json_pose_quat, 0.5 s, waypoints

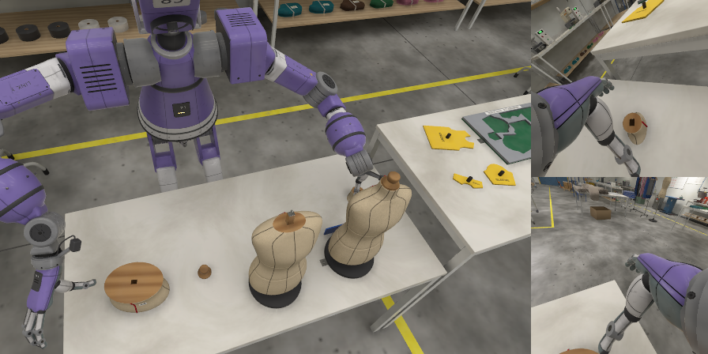R 534 -368 903, 29 30 -91, 73 -68 0, 96, tips 15 -33 110, 21 126 110, 4 127 112, -13 127 108. L 303 583 812, 7 7 -100, 73 -68 1, 96, tips 15 32 111, 21 -125 111, 4 -126 112, -13 -126 108. Base. Camera 911 -66 1788, -58 25 -78, 32 95 7
{"right": {"position": [0.534, -0.368, 0.903], "rotation": [0.084, -0.896, -0.388, -0.198], "gripper": 0.096, "thumb": [0.015, -0.033, 0.110], "index": [0.021, 0.126, 0.110], "middle": [0.004, 0.127, 0.112], "ring": [-0.013, 0.127, 0.108]}, "left": {"position": [0.303, 0.583, 0.812], "rotation": [0.017, -0.916, -0.398, -0.046], "gripper": 0.096, "thumb": [0.015, 0.032, 0.111], "index": [0.021, -0.125, 0.111], "middle": [0.004, -0.126, 0.112], "ring": [-0.013, -0.126, 0.108]}, "base": [0.000, 0.000, 0.000]}

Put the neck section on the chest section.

{"right": {"rotation": [0.083, -0.896, -0.389, -0.197], "thumb": [0.015, -0.034, 0.109], "index": [0.021, 0.127, 0.110]}, "left": {"position": [0.304, 0.587, 0.794], "rotation": [0.017, -0.906, -0.422, -0.039], "index": [0.021, -0.125, 0.110], "middle": [0.004, -0.127, 0.112]}}
